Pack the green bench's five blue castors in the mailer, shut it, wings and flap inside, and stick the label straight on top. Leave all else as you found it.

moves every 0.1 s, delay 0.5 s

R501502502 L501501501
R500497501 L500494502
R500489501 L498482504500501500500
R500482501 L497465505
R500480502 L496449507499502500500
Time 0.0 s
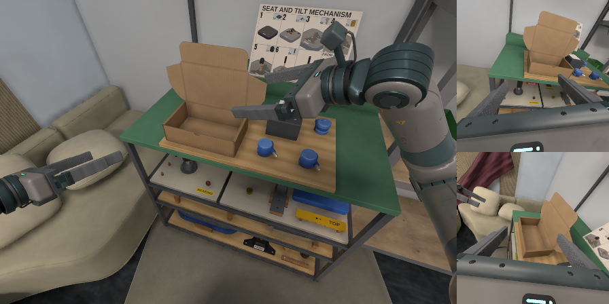C546 R516569358433545560559483579128e620600320 L421605343546533582587464466128e372639229

R501484502 L497438506
L497433504
L499436502
L501442500
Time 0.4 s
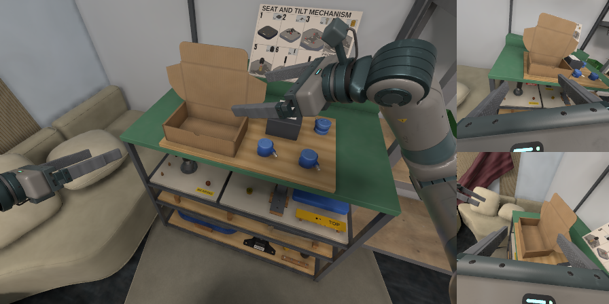C546 R516567358433544560559483579128e620600320 L421602344547533582586464465128e371638230

L503445499501499499500e471447519
L505444498
L505447498501499500500
L505453498
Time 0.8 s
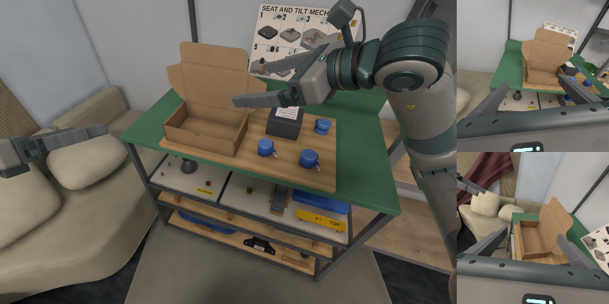C546 R516562358433545560559483579128e619595323 L420582345548533581586463464128e359625243

L504467499500499500500
hold
L502493501
R500501502
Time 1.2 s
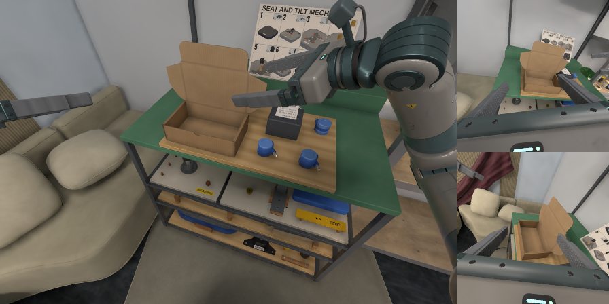C546 R516561358433545560559483579128e619594323 L420563344547533582586463465128e349607252

hold
L501500502
hold
hold
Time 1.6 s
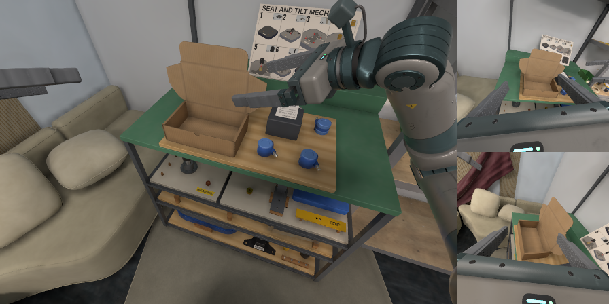C546 R516561358433545560559483579128e619594323 L421553343546533582587463466128e343593255

R501502502 L502500503
R502503503 L503501504
hold
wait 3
B501502498
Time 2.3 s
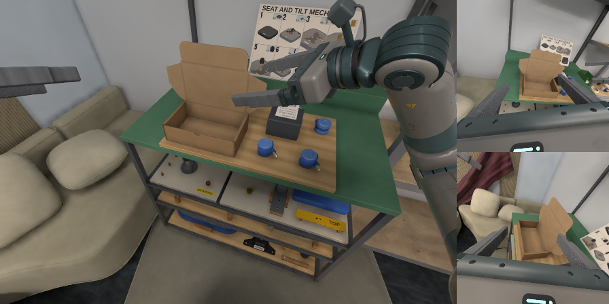C546 R516561358433545560559483579128e619594323 L421553343546533582587463466128e343593255

B503508492
B508518481
L499502503500500500500 B513528470
L497502504 B518538461
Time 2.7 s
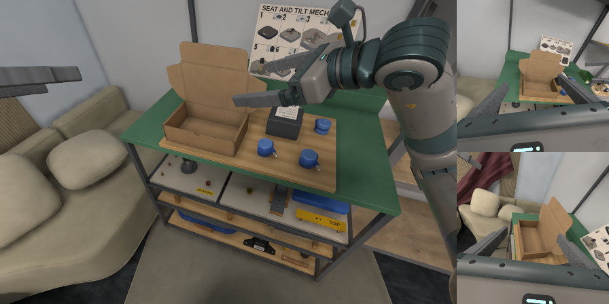C546 R516562358433545560559483579128e619595323 L421553344546533582587463466128e343592256

B523545453
B526551445
L500501503 B528555440
B529558437
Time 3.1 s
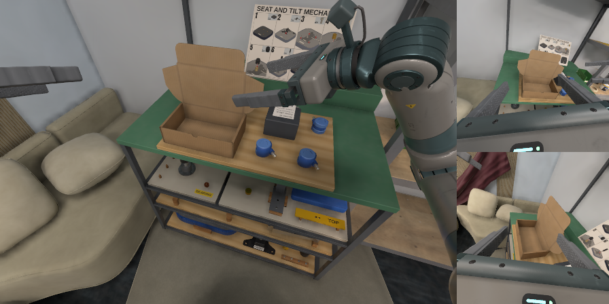C546 R516561359433544560559483579128e619595325 L421552344546533582587464466128e343592254

B531559436
B533557436
B529554442
B524550449
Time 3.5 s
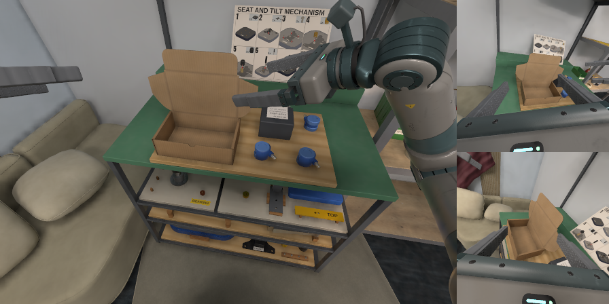C546 R516562359433545560559483579128e620595325 L421553344546533582587464466128e346592251

B521543456
B517534464
B511524473
B505514483
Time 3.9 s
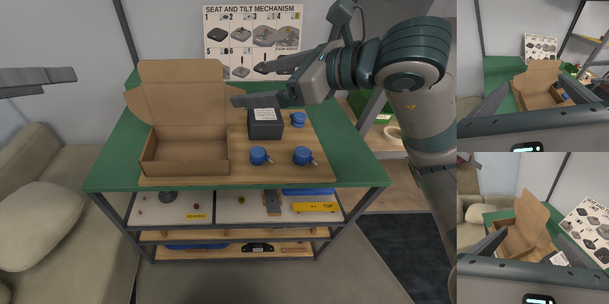C547 R515562356433545560559483579128e617594322 L420553341546533582587464466128e344594246

hold
hold
hold
hold
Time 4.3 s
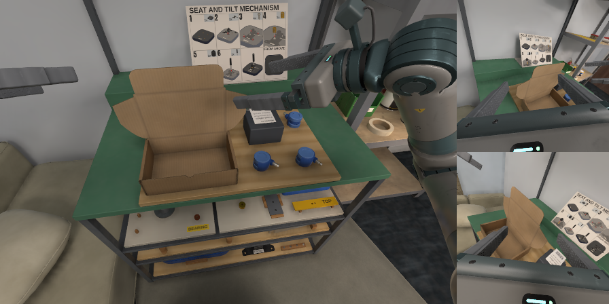C547 R517562353433545560559483579128e622594318 L422553339547533582586463466128e345593246

hold
hold
hold
hold
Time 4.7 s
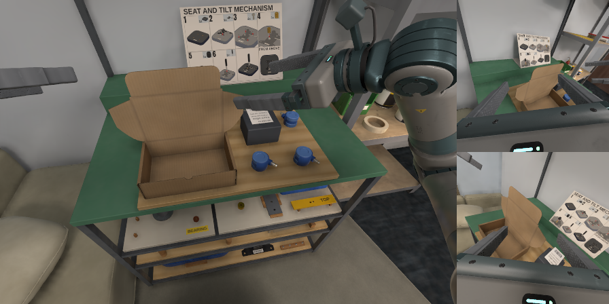C547 R517562353433545560559483579128e620594318 L422553339546533582587464466128e343593249

hold
hold
R504513501497502498500 L501504502499503503500
R508527503493505496488 L503507506499507506500
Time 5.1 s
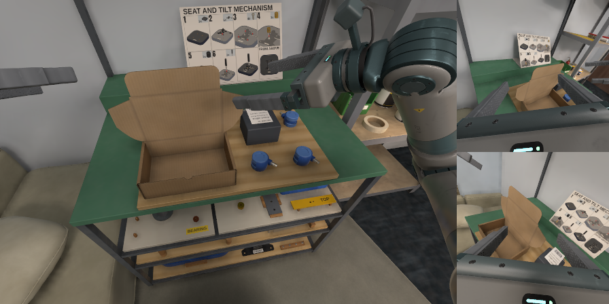C547 R517562353433545560559483579128e620594318 L422553339546533582587463466128e344593249

R513546504488508494500 L504511511498512510500
R516559505484511492487 L505514514497516512491
R517563503483511492500 L505516516496518514500
R516561501484511492492 L505517516496519515485
R514551500487510493500 L504518516496519515500
